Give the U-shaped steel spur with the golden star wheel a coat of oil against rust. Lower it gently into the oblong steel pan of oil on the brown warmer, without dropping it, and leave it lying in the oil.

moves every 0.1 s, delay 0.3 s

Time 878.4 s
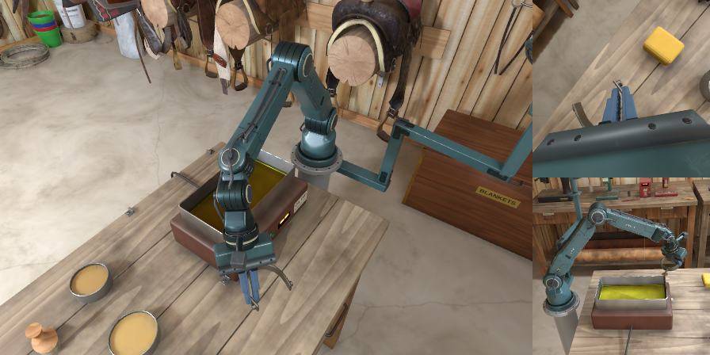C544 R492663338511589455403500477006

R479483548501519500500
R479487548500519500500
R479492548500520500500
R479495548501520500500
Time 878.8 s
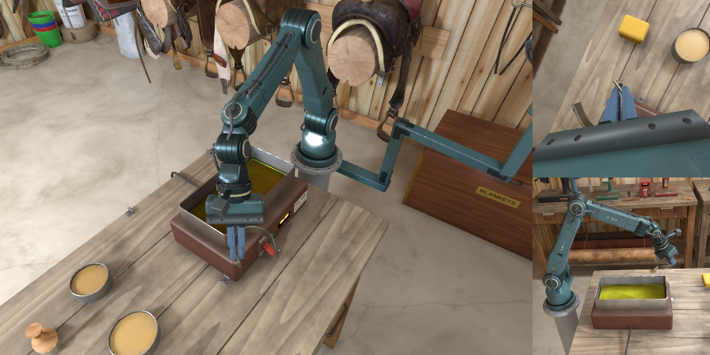C544 R484652356498589454400500503006

R480497547501519500500
R480499547501519500500
R482501543500517500500
R483502540500516500500
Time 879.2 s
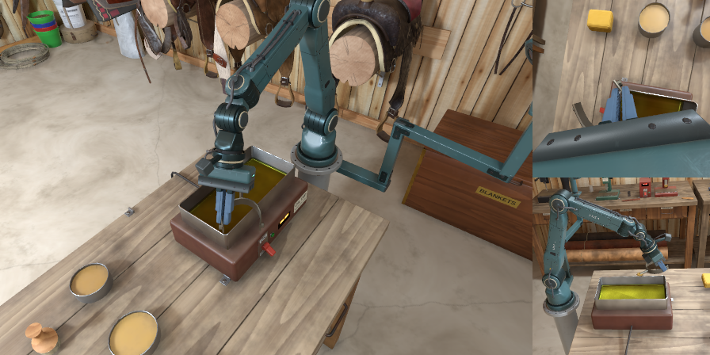C544 R475649376486589457405500530006

R485503535500514500500
R487503530501512500500
R490503525501510500500
R492502521500508499500
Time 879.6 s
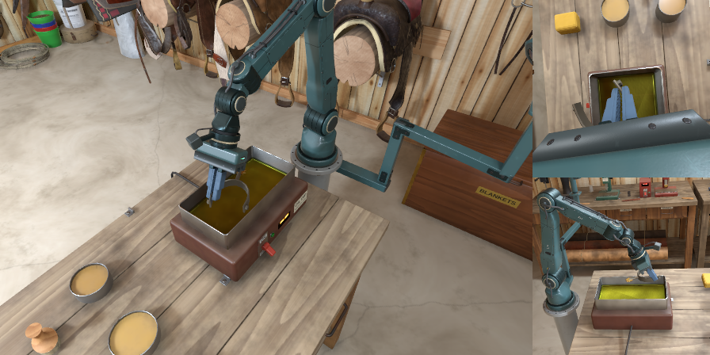C544 R467649393476589461414500552006

R495502512500505499500
hold
R500500500
hold
